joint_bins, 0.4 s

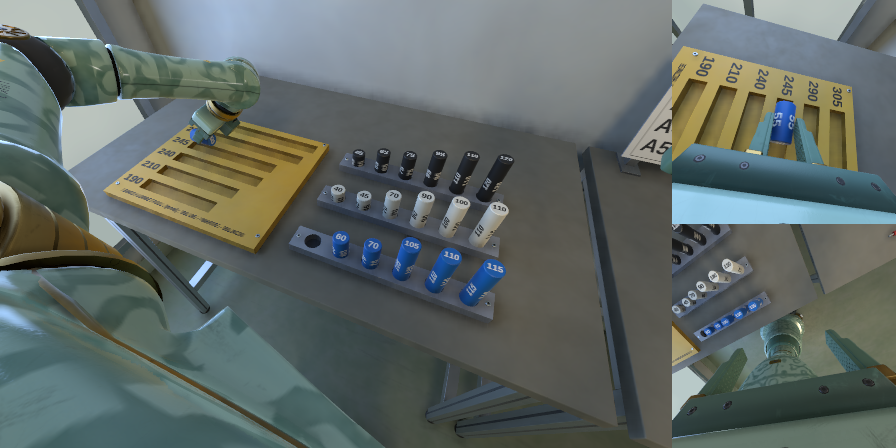R joints 139 29 -93 101 -95 123 -148, 399 -100 354, 0 0 -100, 0 -100 0, 110. L joints 107 75 -120 86 90 -111 -22, 416 660 66, -18 68 -71, 97 25 -1, 29. Torso joints 291. Base. Head 38 52. Camera 144 46 469, 49 38 -79, 61 -79 0

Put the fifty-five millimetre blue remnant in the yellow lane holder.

128 128 128 128 128 128 128 255 117 127 127 115 114 150 116 1 128 128 128 128 128 128
